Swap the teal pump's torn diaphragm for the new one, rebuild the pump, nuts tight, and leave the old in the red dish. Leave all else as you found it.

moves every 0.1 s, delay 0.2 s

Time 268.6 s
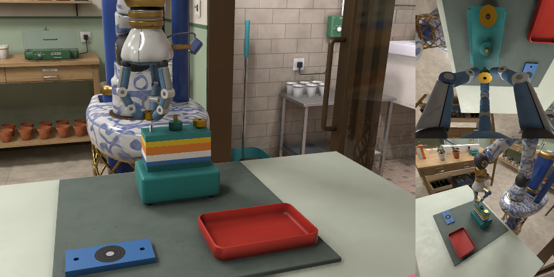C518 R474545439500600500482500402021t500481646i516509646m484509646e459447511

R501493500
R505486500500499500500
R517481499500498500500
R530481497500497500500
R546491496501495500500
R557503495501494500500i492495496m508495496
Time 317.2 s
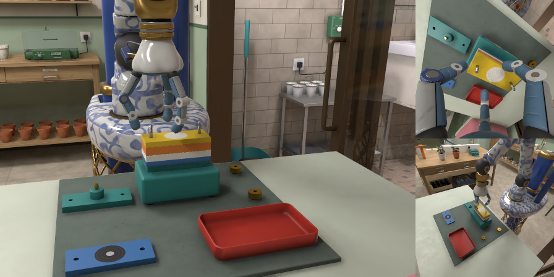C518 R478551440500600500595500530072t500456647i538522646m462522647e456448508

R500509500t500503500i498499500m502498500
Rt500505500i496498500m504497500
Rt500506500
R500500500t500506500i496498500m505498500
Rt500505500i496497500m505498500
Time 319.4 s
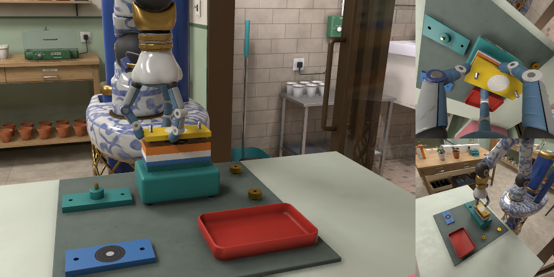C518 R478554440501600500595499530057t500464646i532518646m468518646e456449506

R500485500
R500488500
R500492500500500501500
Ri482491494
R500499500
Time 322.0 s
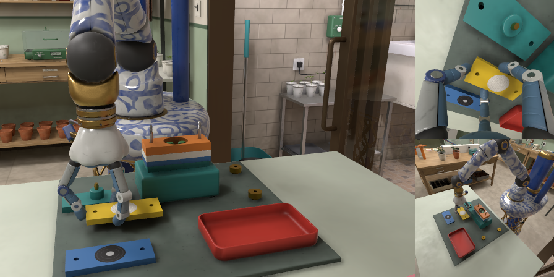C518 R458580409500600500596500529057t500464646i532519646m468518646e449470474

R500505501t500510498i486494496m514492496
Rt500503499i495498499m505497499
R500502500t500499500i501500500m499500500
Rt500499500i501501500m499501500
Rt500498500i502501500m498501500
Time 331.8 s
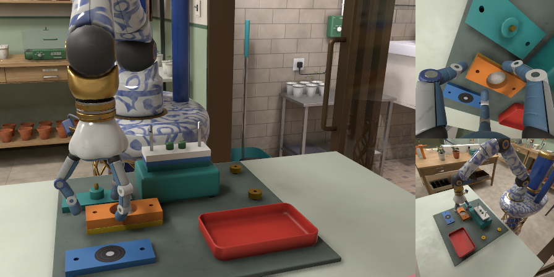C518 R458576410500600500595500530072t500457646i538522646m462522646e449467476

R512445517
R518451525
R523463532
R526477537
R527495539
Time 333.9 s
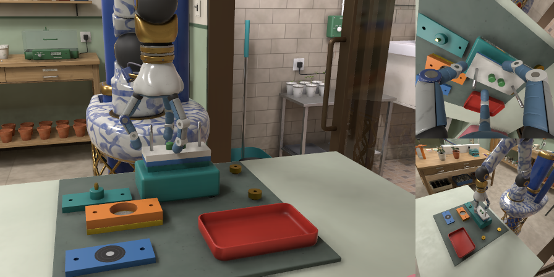C518 R478561441500600500595500530072t500457646i538522646m462522646e456450503

Rt500504500i496498500m504497500
Rt500504500
Rt500504500i496498500m504498500
Rt500504500i496498500m504498500
Ri496498500m504498500
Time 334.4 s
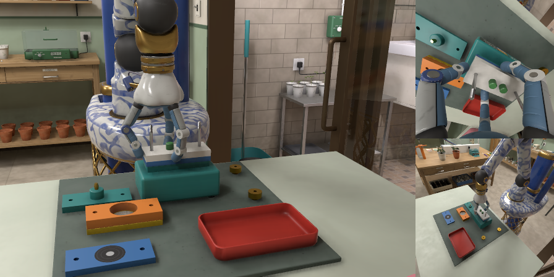C518 R478564441500600500595500530064t500460646i535520646m465520646e456451500

R500500500t500502500
Rt500507499i490494498m510494498
Rt500513497i483491495m517490495
Rt500514496i482490494m518489494
Rm518490494
R500500500
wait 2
R499499500
R499497500
R499494500500500499500
R500490500
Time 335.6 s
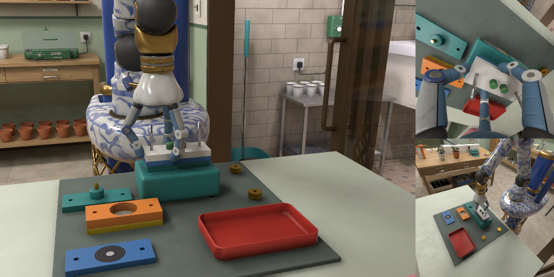C518 R478564440500600500595500530058t500463646i532518646m467518646e456451500

R500484500
R500480500
R500478500
R500478500
R500479500
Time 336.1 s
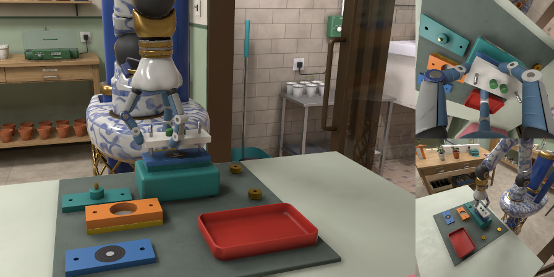C518 R478556440501600500595499530058t500463646i532518646m467518646e455449504

R500480500
R500485500
R500491500500500501500
hold
R500499500
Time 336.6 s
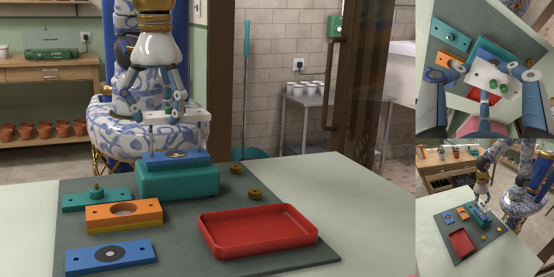C518 R478546440501600500595499530058t500463646i532518646m467518646e455447510

hold
hold
R497495501
R492489502
R480482504
R468478507
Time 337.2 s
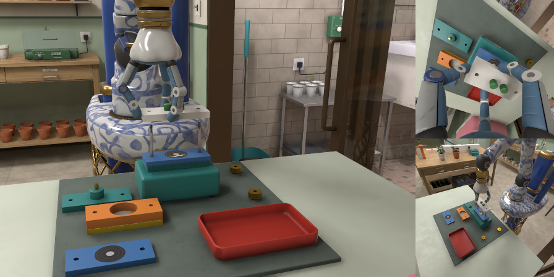C518 R477545441500600500596500530058t500463646i532518646m467518646e455447510

R456479510
R449485512
R449500511
R454515510
R461532509t500512497i483492494m518492494
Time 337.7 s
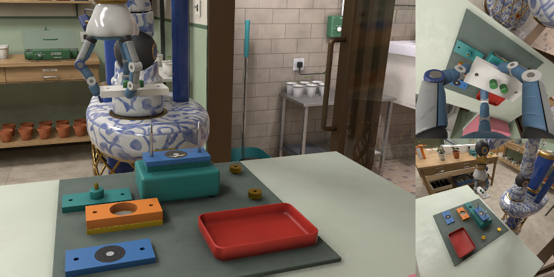C518 R456536445500600500595500530058t500463646i532518646m467518646e452445521

R468545507
R476554505
R483557504500501501500
R491553503
R495545501
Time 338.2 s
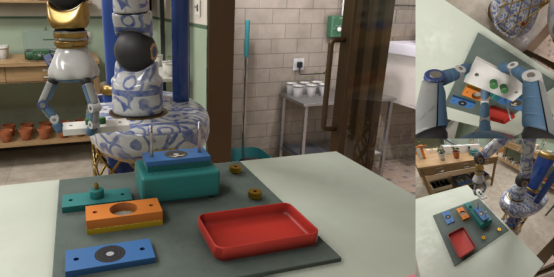C518 R437558449501600500596499530058t500464646i532518646m468519646e448446515

R498534500
R500525501
R500518501
R500515500
R500512500
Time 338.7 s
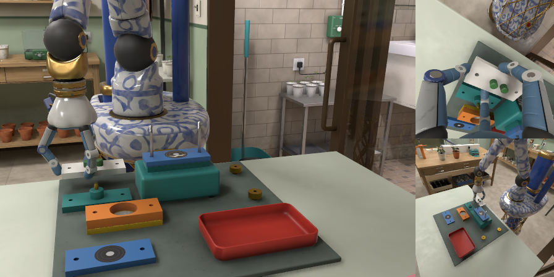C518 R435578449500600501596500529058t500464646i532518646m468519646e444452500

R500509500
R500506500
R500505500t500509498i486494496m513493496
Rt500503499i495498499m505498499
Rt500499500i501500500m499500500
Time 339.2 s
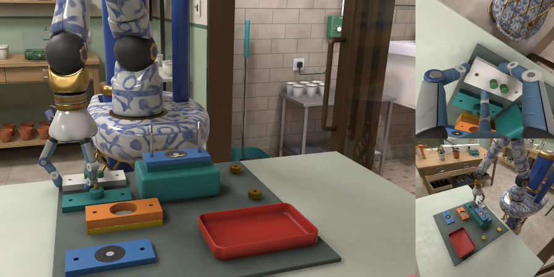C518 R435583449500600500596500529058t500464646i532518646m468519646e443454495

Rt500499500i501501500m499501500
Rt500499500i502501500m499501500
Rt500498500i502501500m498502500
Rt500496500i505503501m496503501
Rt500495500i506504501m495503501
Ri506504501m494504501
Ri507505501
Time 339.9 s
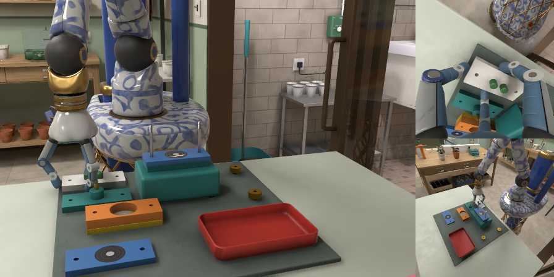C518 R435584449500600500596500529063t500460646i534519646m466520646e442454495

R501499500m494504501
R501493501i506504501
R502481500i503502500m498501500
R504466499t500500501i498499500m502499500
R510455497
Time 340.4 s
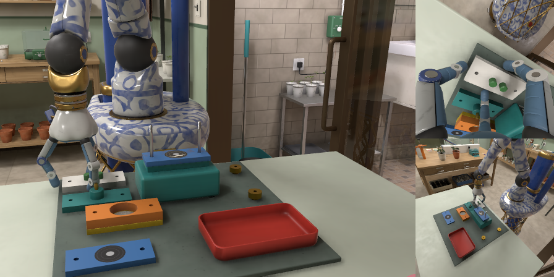C518 R435583449500600500596500529076t500456646i541524647m460524647e443454496

R521447495i497498500m502498500
R533445493
R542449491
R548456489
R552466487501499499500
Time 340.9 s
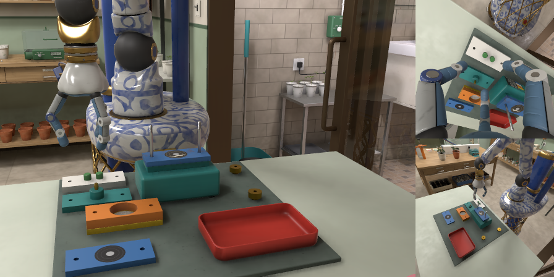C518 R444558447499600500596501529073t500456647i539522647m461522647e449447513

R553480488
R547497489
R537513491
R525528494
R514534497
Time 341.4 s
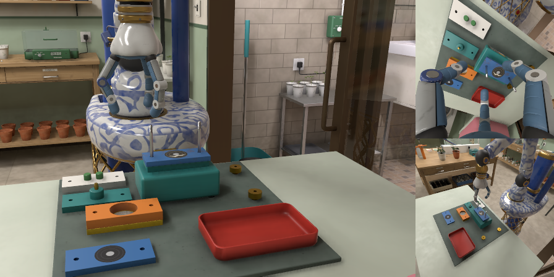C518 R469543442499600500596501530073t500456647i539522647m461522647e454446513

R507527499
R502516500
R500507500
R499502500
hold
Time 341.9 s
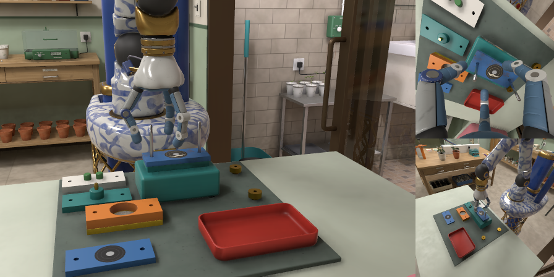C518 R479557440500600501595500530073t500456647i538522647m461522647e456450504

hold
hold
R499504500
R498510501
R499516501
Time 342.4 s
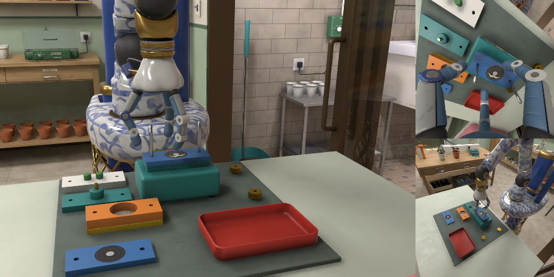C518 R479558440500600500595500530073t500456647i539522647m461522647e456450504

R499519501
R500515500
R500509500t500503500i497499500m503499500
R500504500t500505500i495497500m505498500
Rt500505500
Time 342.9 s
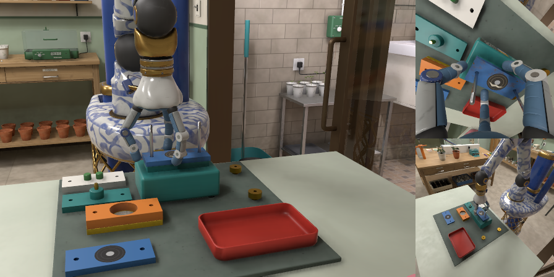C518 R478566441500600500595500530072t500456647i538522647m461522647e457451500

Rt500506500i495497500m505497500
Rt500505500i495497500m505497500
Rt500504499i495497499m505497499
Rt500509497i489493496m512493496
Rt500514495i482490493m519489493
Rt500514495m519489493
hold
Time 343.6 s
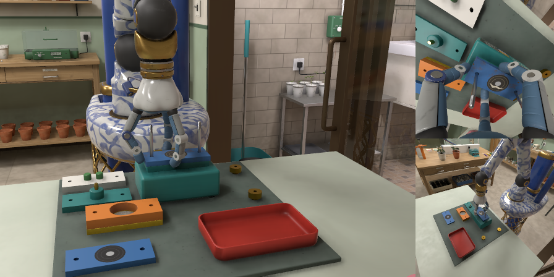C518 R478567441500600500595500530060t500463647i533519647m466519647e457452499

hold
R499499500t500513497
R499497500i483491494
R499493500500500499500
R500489500
R500483500
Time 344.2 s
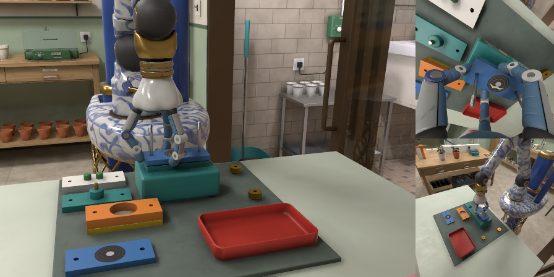C518 R478566440500600500595500530057t500464646i532518646m467519646e457452499

R500477500
R500475501
R500475500
R500475500
R500475501
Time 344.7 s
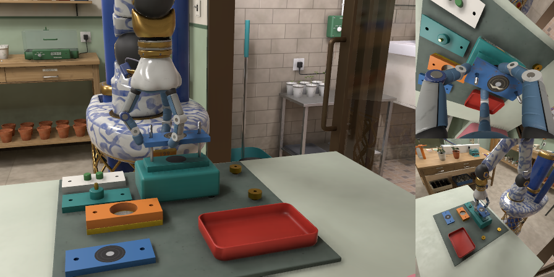C518 R478556440501600500595499530057t500464646i532518646m467519646e456449505

R500483501
R500491500500500501500
R500497499
Ri483492495m519491494
hold
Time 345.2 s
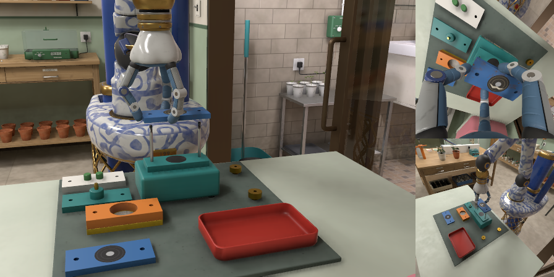C518 R478546441500600500596500530057t500464646i532518646m467518646e456447510

hold
R502495498
R506492493
R515497484
R523504474
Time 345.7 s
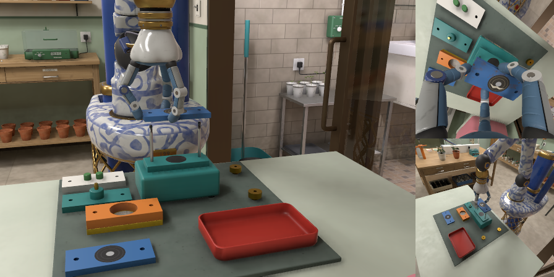C518 R478545440500600500595500530057t500464646i532518646m467519646e456447510

R530512464
R535519460
R537524458i482492494
R537527458
R536531459
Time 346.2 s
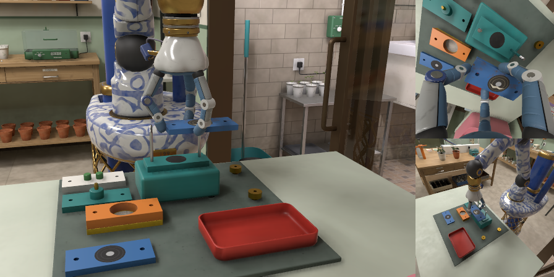C518 R492549425500600501595500530057t500464646i532518646m467519646e461455493

R534533461
R529532467
R522529475
R513522485
R506515493
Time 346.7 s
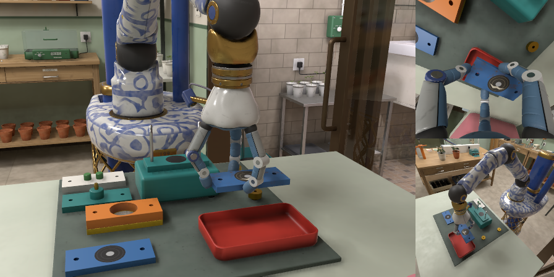C518 R511565404499600501596500530057t500465646i532518646m467519646e473477471

R502507498
hold
hold
hold
hold
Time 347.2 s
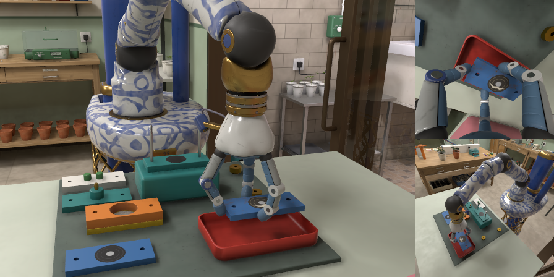C518 R515572400500600500595500530057t500465646i532518646m467519646e477484467

R501505499
R501512499
R501519499
R500521500
R500517500
R500510500t500509498i486494496m515493496
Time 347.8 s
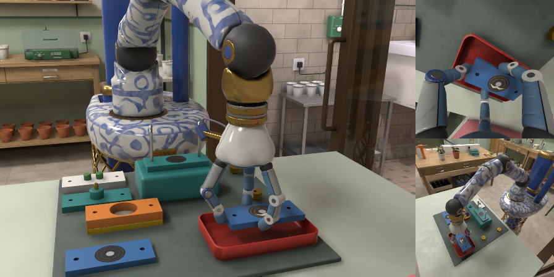C518 R515577400500600500595500530057t500465646i532518646m467519646e477486466

R500504500t500503499i495498499m505498499
Rt500499500i501500500m499500500
Rt500499500i501500500m499500500
Rt500498500i502501500m499501500
Rt500498500i503501500m499501500
Rt500496500i505502500m497502500
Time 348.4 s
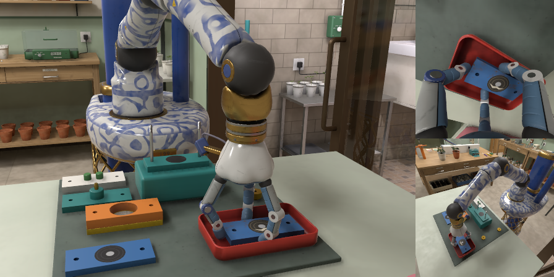C518 R515582400500600500596500530061t500463646i532519646m465520647e478489465

Rt500497500
Ri506503500m497502500
R500496501i507503500
R500489501t500499500i508503500m496502499
R499481500t500498500i507503500m498501500
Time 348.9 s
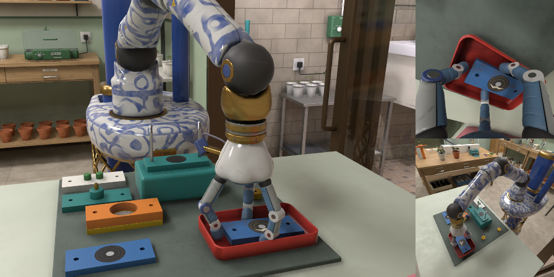C518 R515582400500600500596500530065t500459646i533520646m464521647e477489465

R497477499i502501500m499500500
R486480496t500498500i499500500m501499500
R473484492
R458489488i498499500
R447493485
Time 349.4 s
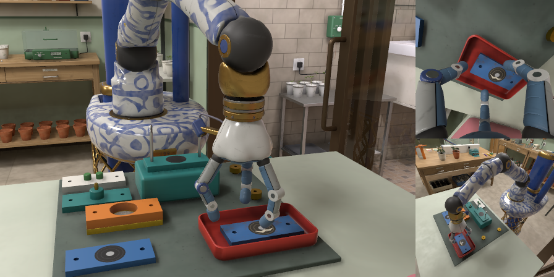C518 R513573399500600500595500530074t500457646i540523646m461522647e475484466

R442497484
R441501484
R441504483
R442505483
R449506486
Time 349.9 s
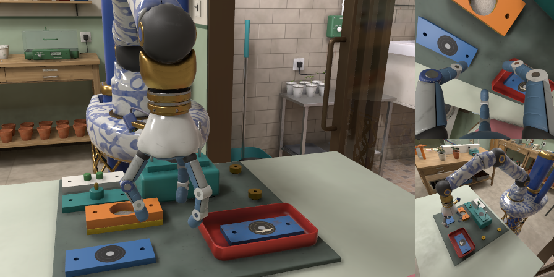C518 R485570391500600500595500530072t500456646i539522646m462522646e461483464

R458507489
R471507492
R483507496
R493504498
R499501499500501500500
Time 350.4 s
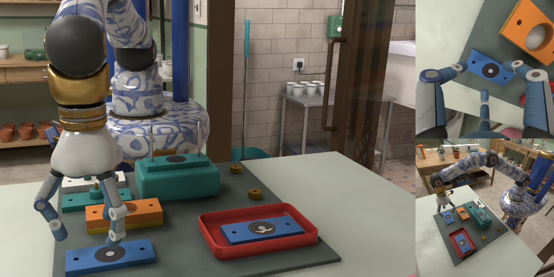C518 R460574383500600500595499530072t500456646i539522646m462522646e450489460

hold
hold
hold
R501504500
R502510499
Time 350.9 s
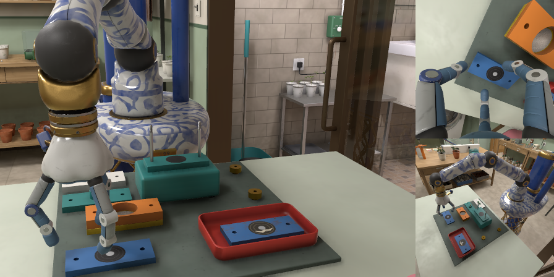C518 R458575382500600500596500529072t500456646i539522646m462522646e449490460

R502517499
R501519499
R500516500
R500509500t500502500i498499500m502499500
R500504500t500505500i496498500m504498500
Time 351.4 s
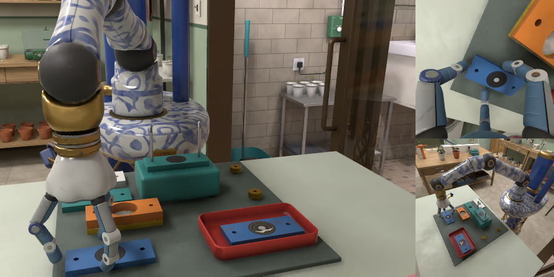C518 R459582382500600501596500529072t500456646i539522646m462522646e450493458

hold
Rt500505500i496498500m504498500
Rt500505500i496497500m504498500
Rt500505500m504498500
Ri496498500m504497500
R501501500500500500500t500501500i499500500m501499500
Rt500506498i492496498m508495498
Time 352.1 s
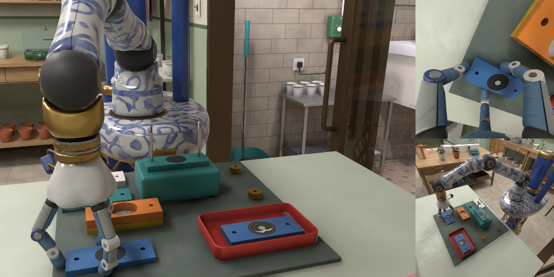C518 R459584382500600500596500529062t500462647i534520646m466520647e450494458

Rt500512497i485492496m515491496
Rt500515496i481490494m519489494
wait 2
R500499501
R500497501
R500493500
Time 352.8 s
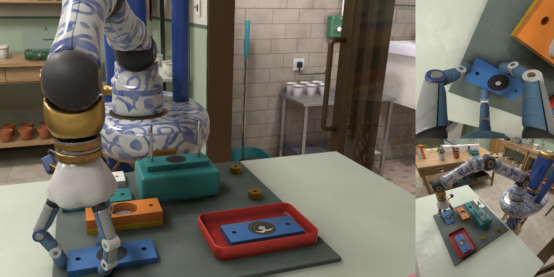C518 R459584382500600500596500529058t500464646i532518646m467518646e450494458

R500490500
R500488500
R500486500
R500487500
R500491500
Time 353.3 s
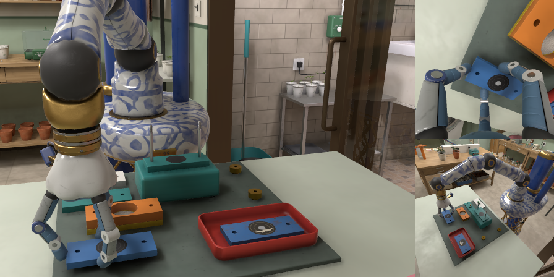C518 R459580382500600500596500529057t500464646i532518646m467518646e450492459

R500495500
Rm519491494
hold
hold
R500494501
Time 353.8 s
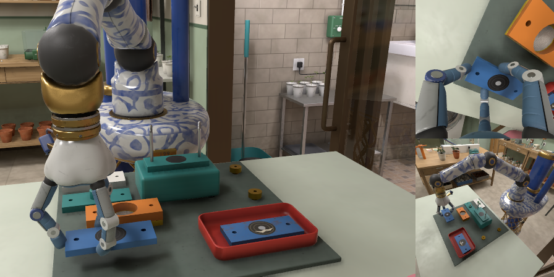C518 R459576382500600500596500529057t500464646i532518646m468519646e450491459

R500486502
R502476508
R505468515
R510462527
R514461538
